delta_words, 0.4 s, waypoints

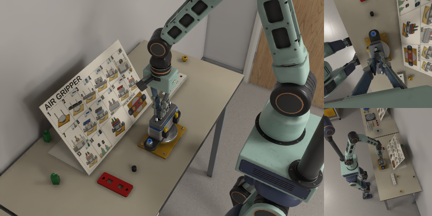R 6 882 842, 0 100 0, -87 0 49, 11. Base. Camera 1054, 1 72 69, 100 -1 0

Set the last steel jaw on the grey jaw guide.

R right 1 down 7 close 11 B500500500
